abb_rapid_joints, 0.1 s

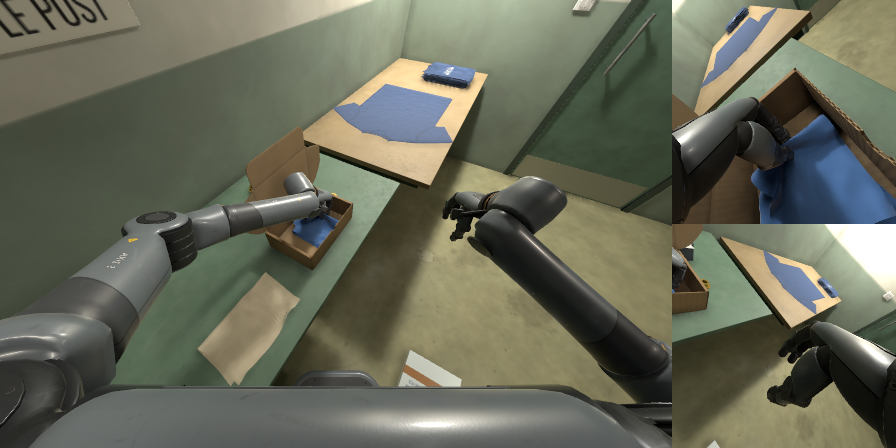R joints -6 56 -7 140 29 -82 50, 472 -295 236, 2 0 -100, 99 -14 2, 50, tips 17 13 124, 27 80 125, 6 80 124, -16 80 121. L joints 59 30 -80 67 56 -37 28, 675 47 38, -6 4 -100, -84 54 7, 0, tips 16 -37 124, 24 -54 125, 6 -53 126, -13 -49 122. Torso joints 738. Base. Head 0 52. Camera 125 0 686, 61 0 -79, 0 -100 0
T_ROB_R: MoveAbsJ [-5.6,56.4,-7.3,139.6,29.0,-82.0,49.6], vmax, fine, tool0;
T_ROB_R: g_MoveTo 49.9;
T_ROB_R: Set_thumb [16.8,13.5,123.8];
T_ROB_R: Set_index [26.5,79.7,124.6];
T_ROB_R: Set_middle [5.6,80.0,124.5];
T_ROB_R: Set_ring [-15.6,80.2,121.0];
T_ROB_L: MoveAbsJ [59.0,30.2,-79.7,66.7,55.7,-36.6,28.4], vmax, fine, tool0;
T_ROB_L: g_MoveTo 0.0;
T_ROB_L: Set_thumb [15.8,-36.9,123.8];
T_ROB_L: Set_index [24.1,-53.6,125.3];
T_ROB_L: Set_middle [5.6,-53.0,125.6];
T_ROB_L: Set_ring [-12.7,-48.5,121.5];
Set_torso [737.9];
Set_base [0.0,0.0,0.0];
Set_head [0.0,52.1];

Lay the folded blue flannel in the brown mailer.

T_ROB_R: g_MoveTo 50.4;
T_ROB_R: Set_thumb [16.9,13.0,123.6];
T_ROB_R: Set_index [26.4,79.8,124.6];
T_ROB_R: Set_middle [5.6,80.2,124.4];
T_ROB_R: Set_ring [-16.0,80.6,120.9];
T_ROB_L: MoveAbsJ [60.4,27.2,-79.9,62.0,58.8,-36.9,25.3], vmax, fine, tool0;
T_ROB_L: Set_thumb [22.1,-73.0,105.4];
T_ROB_L: Set_index [21.9,-32.3,115.1];
T_ROB_L: Set_middle [5.6,-40.0,118.7];
T_ROB_L: Set_ring [-12.2,-48.0,121.3];
